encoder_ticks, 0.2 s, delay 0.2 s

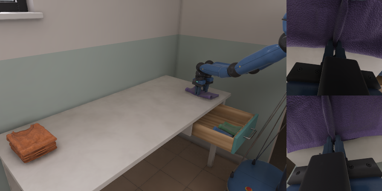R joints -14 38 53 0 -91 -70, 635 -79 819, 0 0 -100, 99 -11 0, 9. L joints -18 46 40 0 -85 -78, 648 29 818, 0 0 -100, -99 11 0, 9. Torso joints 667. Base. Camera -120 1495 1484, 63 -67 -40, -72 -69 2
1892,2486,2650,2051,1009,1251,9,1842,2567,2499,2050,1080,1161,9,667,0,0,2048

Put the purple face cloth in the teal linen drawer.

1891,2482,2666,2047,1001,1252,6,1841,2564,2512,2049,1068,1162,5,667,0,0,2048
